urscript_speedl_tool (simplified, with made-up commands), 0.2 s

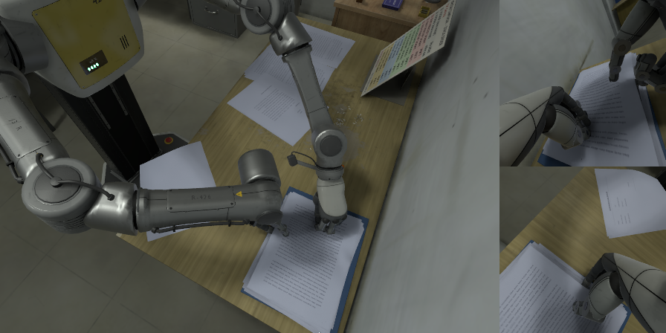R 72 711 243, 64 70 -33, -62 72 31, 11, tips 15 31 134, 16 69 135, 7 47 80, -11 43 72. L 189 738 281, 0 100 -6, -18 6 98, 0, tips 18 -44 133, 25 -61 135, 7 -60 134, -11 -44 67. Base. Camera 761, 0 85 53, 100 0 0

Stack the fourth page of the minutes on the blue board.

right: speedl(in_tool([-0.003, 0.068, -0.075, -0.48, -0.01, -0.01]), a=5)
right: rq_move(221)
right: set_thumb([0.002, -0.006, 0.000])
right: set_index([0.002, 0.011, 0.000])
right: set_middle([0.000, 0.000, 0.000])
right: set_ring([0.000, 0.000, 0.000])
left: speedl(in_tool([0.000, 0.000, 0.000, 0.00, 0.00, 0.00]), a=5)
left: rq_move(249)
left: set_thumb([0.000, 0.000, 0.000])
left: set_index([0.000, 0.000, 0.000])
left: set_middle([0.000, 0.000, 0.000])
left: set_ring([0.000, -0.005, 0.001])
set_base([0.000, 0.000, 0.00])
